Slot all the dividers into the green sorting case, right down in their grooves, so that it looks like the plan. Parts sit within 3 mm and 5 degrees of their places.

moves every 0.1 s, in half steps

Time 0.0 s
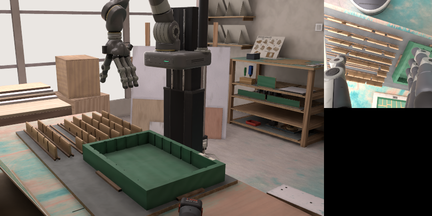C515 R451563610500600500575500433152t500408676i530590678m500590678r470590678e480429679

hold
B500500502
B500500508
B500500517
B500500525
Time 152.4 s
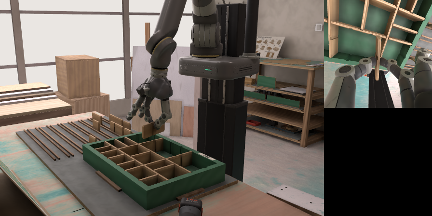C515 R496590539491599509428487568002t500485675i530602674m500511676r470598676e532439579

R574504409497534500500
R558508428499526498500
R535512453499516498500
R517516477499508498500
R505520494
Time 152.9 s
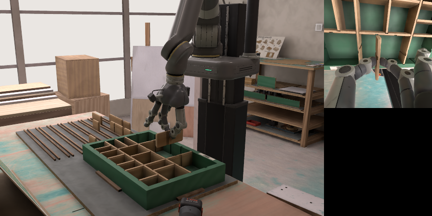C515 R508593525493599510442488580002t500485675i530602674m500511676r470598676e540445570

R500522500
R497514500498500501500
hold
R501500502
hold
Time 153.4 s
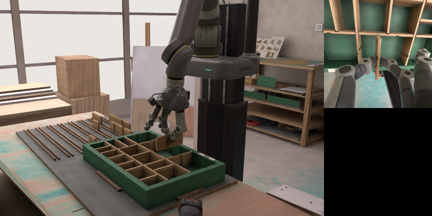C515 R508596525493599510442488580002t500485675i530602674m500511676r470598676e540447568

hold
R498502501499502498500
R500502503496502498500
R500504503494500499500
R500506503
R501510502
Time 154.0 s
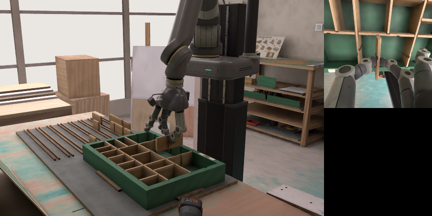C515 R507597525493600507442491581002t500485675i530602674m500511676r470598676e539446569

R500512500
R500510500
R500510500
R500510500
R500508500
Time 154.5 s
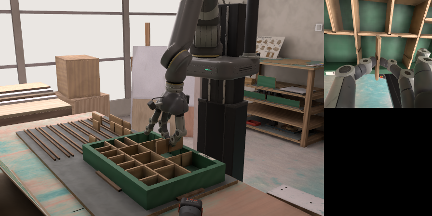C515 R507600525494600507442491581002t500485675i530602674m500511676r470598676e538448567

R500504500
hold
hold
R500504500
R500510500
R500516500
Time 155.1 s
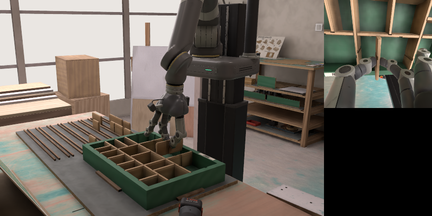C515 R508602525494600507442491581002t500485675i530602674m500511676r470598676e538449566

R500522500501500502500
R500524500504500502500
R500524500504500502500
R500524500505500504500
R500524500t500519491i500505497m500472486r500499500
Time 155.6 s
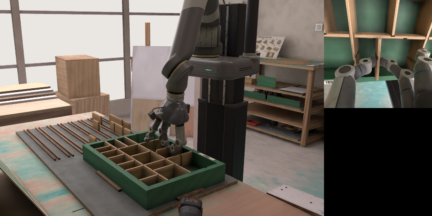C515 R507608525492599510442487581002t500485675i530602674m500511676r470598676e539455561

R500518500502500503500t500507497i500502499m500490496r500499500
R500512500t500499500i500501500m500501500r500501500
Rt500498500i500499500m500502500r500501500
Rt500496500m500502499
Ri500504498
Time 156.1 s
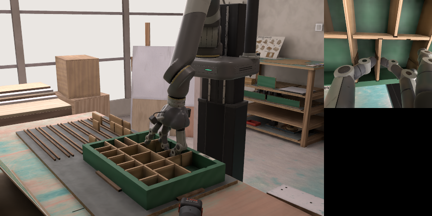C515 R508611525490599512443485581008t500483675i530602673m500514677r470598676e541457559

Rt500497500i500506497m500503500r500505497
Ri500504498r500506497
R498500501i500503498r500508495
R498498501i500504497
R498488501
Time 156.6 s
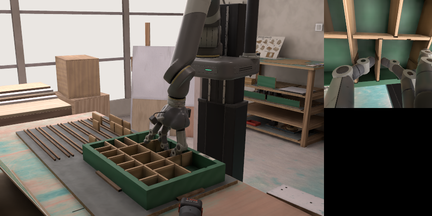C515 R508611525490599511443485580013t500480675i530606671m500516677r470602673e541457559

R498472501i500505497r500506497
R496446505499496498500i500508494m500501501r500509494
R494432515500490500500t500499501i500511492m500502501r500512492
R479444536500476500500i500512490r500513490
R465468557502462499500t500499501i500510492r500511492
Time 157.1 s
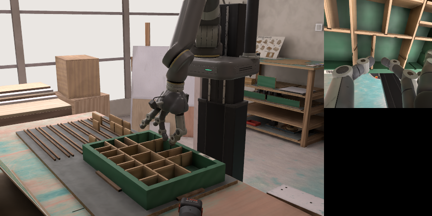C515 R505598529489599510435486575015t500479675i530618663m500518678r470617664e541447568

R450488576500450497500m500501500r500507494
R443498586500440497500t500499500
R440500593499436498500i500504496r500502498e434472555
R442498592499436498500e430474561
R442498592502438499500r500501499e433480564
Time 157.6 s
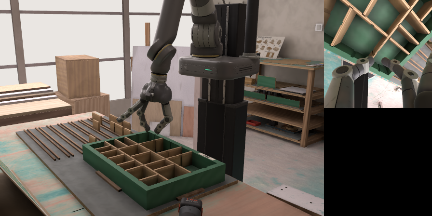C515 R490596551487599503405487528017t500478676i530622660m500519678r470624657e525438582

R442500592502438499500i500504496e437484563
R444500588500440497500i500503497e442488562
R446500584502444499500e444490562
R448500580502446499500e447494566
R451500575502450499500i500503497e449496569
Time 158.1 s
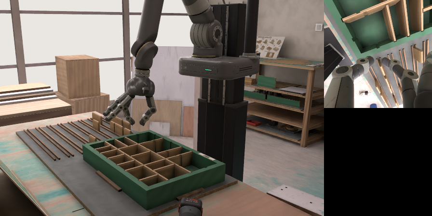C515 R474596575489599497405488472017t500478676i530620661m500519678r470624657e508435600

R455502570502454499500e451500568
R460508563500458500500i500503497e452506562
R470514546500468500500i500503497e460510546
R484520525502484499500i500506494e471514517
R495522506502494499500i500507494e481516495
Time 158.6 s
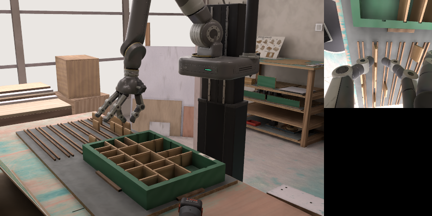C515 R465599589491599494419489442017t500478676i530618663m500519678r470624657e496437613

R501522502e486516485
R500516500i500504497e492512486
R500508500i500503497e496506491
hold
hold
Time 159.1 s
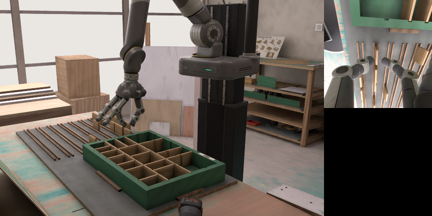C515 R465603589491599494419490442017t500478676i530624658m500519678r470624657e494440611

hold
R498508501
R498518501
R499526498
R499530498
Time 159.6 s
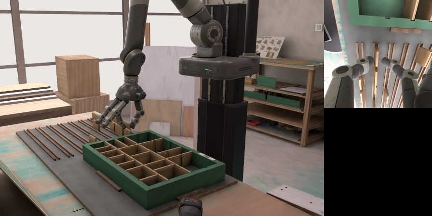C515 R464606589491599494419490442017t500478676i530625657m500519678r470624657e492442609

R500528500t500505499i500498502m500493498r500498502
R501524502t500503500i500500501m500498500r500501500
R500516500t500504500m500497500
R500510500t500504500m500498501
Rm500497501
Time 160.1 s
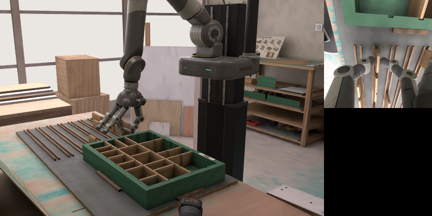C515 R464612589491599494419490442009t500482675i530624658m500515677r470624658e488447605

Rt500504500m500496500
Rt500499500m500499500
Rt500509496i500499500m500485493r500499501
R500498500t500519491i500496503m500471484r500496504
R500488500t500526486i500493506m500462476r500492507
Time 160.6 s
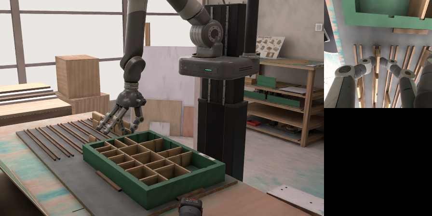C515 R464612589491599494419489442003t500485675i530619662m500511677r470622659e489447605

R500474500i500493505m500463478r500491507
R500448500i500495504m500463478r500492506
R502426499i500495503r500492506
R505418494t500524488i500494504r500492505
R513426480
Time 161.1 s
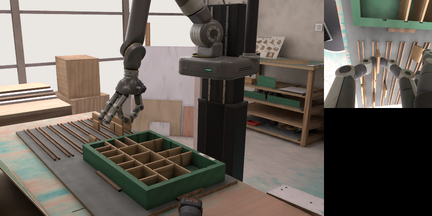C515 R465597588491599494419489442002t500486674i530609669m500511677r470610669e498435614

R528452451i500494504
R545478423500500500500r500495503
R558494401r500493504
R563500392
R567500386
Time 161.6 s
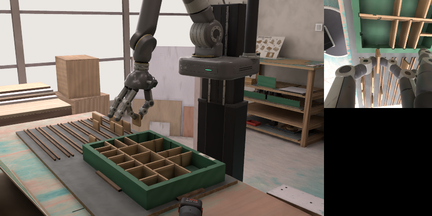C515 R478590567491599494419489442002t500486674i530603673m500511677r470600674e511432604

R570500384e537512437
R572500380497498500500
R572500380
R572500380498500501500
R572500383
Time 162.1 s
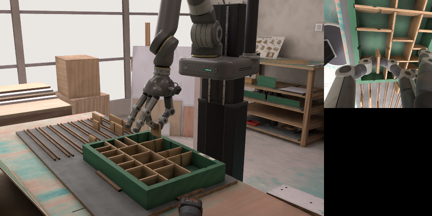C515 R498590535490599493419488442002t500486674i530603673m500511677r470599675e522436586

R561502398
R546506422
R528512454
R513516478
R504520495
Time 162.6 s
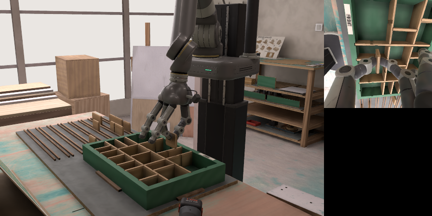C515 R509593516490599494419488442002t500486674i530603673m500511677r470599675e529443575

R500520500
R498514501
hold
hold
R500498500
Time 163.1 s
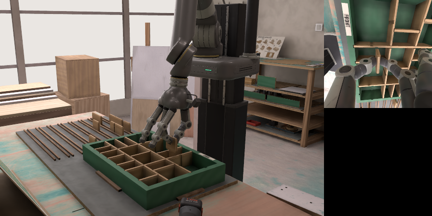C515 R509596516490599493420488442002t500486674i530603673m500511677r470599675e529444574

hold
hold
R500498500
hold
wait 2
R499502498502500499500
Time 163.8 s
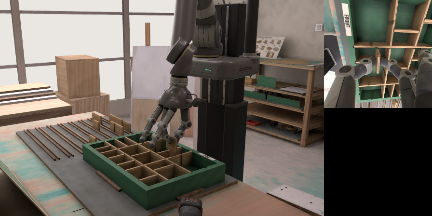C515 R509595516490599493420488442002t500486674i530603673m500511677r470599675e529444574

R499504498503500498500
R500506500
R500508500
R501510502
R500510500
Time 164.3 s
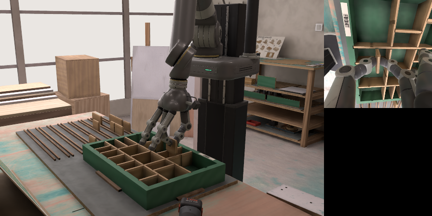C515 R509598516491599494419490442002t500486674i530603673m500511677r470599675e527446572

R500510500
R500510500
R498512501
R498508501
R500504500
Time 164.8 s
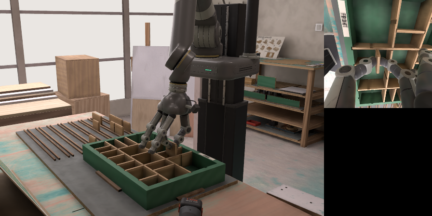C515 R509600516491599494419490442002t500486674i530603673m500511677r470599675e527447571

hold
hold
hold
R500504500
R500510500
R500516500501500502500
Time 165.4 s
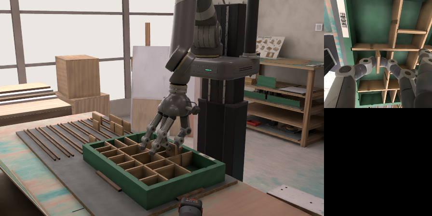C515 R509602516491599495419490442002t500486674i530603673m500511677r470599675e527448570

R500520500500500503500
R501524502496500508500
R502526503493500510500
R502526503491500512500
R501524502491500512500t500518491i500501499m500471485r500499500
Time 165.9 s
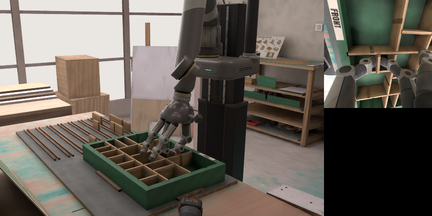C515 R509609516484598490421481442002t500486674i530603673m500512677r470599675e535452565

R501518502t500506498i500501500m500489496
R500510500498500504500t500499500i500501500m500500499r500501500
Rt500497500m500501499r500501500
R500502500t500496500i500498501m500502499
R500502500i500499500
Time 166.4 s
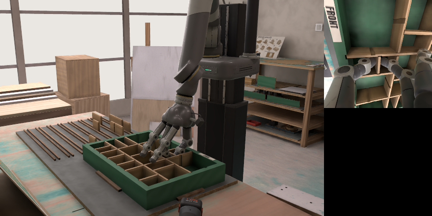C515 R509611516481597488421478443008t500483674i530601674m500515677r470600675e540453562

Rt500498500i500502498m500501500
Ri500503498m500502500r500501499
Rt500499501i500510494m500503501r500510494
hold
R501500502t500499501i500518488r500512492
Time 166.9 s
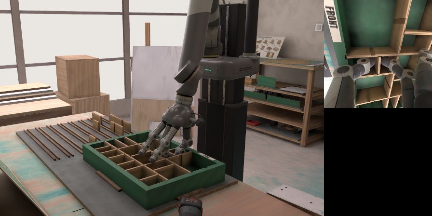C515 R509611516481597488421477443013t500481675i530606672m500517678r470608670e540454562

Rt500498500i500511492m500501500r500513491
Rt500498500i500514489m500501500r500513491
Ri500510492m500501500r500510492
Ri500508493r500505495
R498494501i500504496r500504496
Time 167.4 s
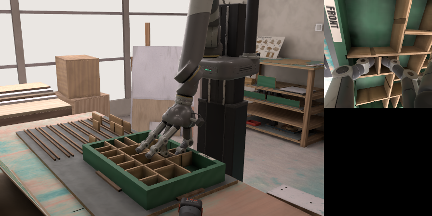C515 R509611516481597488421478443016t500479675i530622659m500518678r470620661e540454562

R498484501m500501500r500503497
R498462504i500502498r500503497
R493438510
R480436533r500503497
R460456560502500499500r500507494
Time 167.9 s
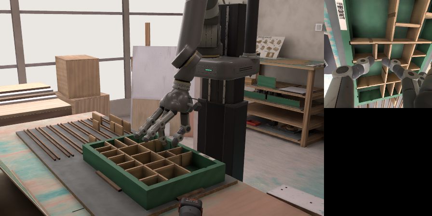C515 R506598521481597488421477443017t500479675i530624657m500519678r470617663e539444571

R443478586502500496500
R432492605
R428500613502500496500
R427500616
R428500613
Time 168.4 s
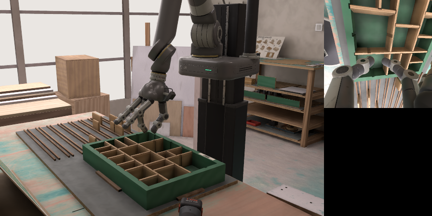C515 R487596550483598489421480442017t500479675i530624657m500519678r470625657e523437585

R429500612503502498500
R431500608
R433500604502500496500
R435500600e440498573
R435500602e449500572
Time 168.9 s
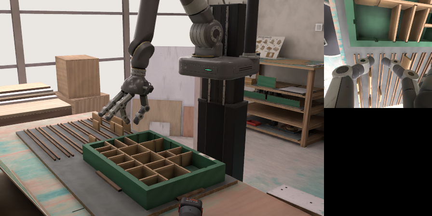C515 R468596578486598490420483442017t500479675i530624657m500519678r470625657e505435604

R435500602502502499500e453502576
R435500602502500496500e458504577
R435500602
R428500610503500498500
R426500614e469512581
